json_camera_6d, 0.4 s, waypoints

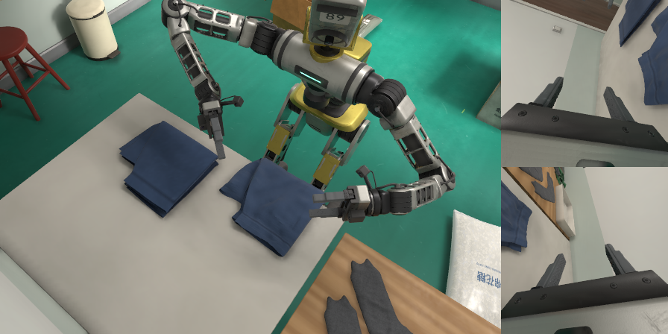R -84 -56 1033, 23 83 -51, -2 -52 -86, 75. L 164 98 934, -100 7 0, 3 52 86, 77. Base. Camera 1052, 2 -57 -82
{"right": {"position": [-0.084, -0.056, 1.033], "rotation": [0.973, -0.207, 0.102, -0.021, -0.518, -0.855], "gripper": 0.075}, "left": {"position": [0.164, 0.098, 0.934], "rotation": [-0.058, -0.853, 0.519, 0.031, 0.518, 0.855], "gripper": 0.077}, "base": [0.000, 0.000, 0.000]}

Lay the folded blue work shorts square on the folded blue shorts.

{"right": {"position": [-0.084, -0.057, 1.033], "rotation": [0.973, -0.207, 0.102, -0.021, -0.518, -0.855], "gripper": 0.075}, "left": {"position": [0.164, 0.098, 0.934], "rotation": [-0.058, -0.853, 0.519, 0.030, 0.518, 0.855], "gripper": 0.077}, "base": [-0.107, 0.000, -0.002]}
